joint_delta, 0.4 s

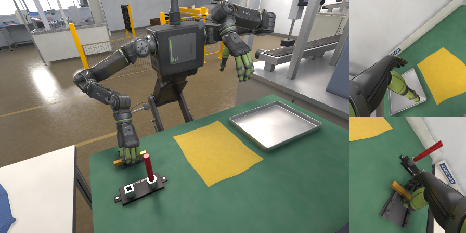R joints 8 72 -18 111 44 -59 28, 453 -426 31, 1 -17 -98, 100 4 0, 32, tips 15 23 124, 21 70 125, 4 71 126, -13 71 122, -28 73 109. L joints 103 18 -77 98 68 -98 76, 496 3 300, 0 0 -100, -100 0 0, 96, tips 15 12 123, 21 -106 124, 4 -106 125, -13 -107 122, -28 -104 102. Torso joints 386. Base. Camera 1005 -453 571, -76 31 -57, 42 90 -7

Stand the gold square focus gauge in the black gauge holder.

R495494497494491508501498t500502500i500498500m500497500r500498500l500498500 B500500500
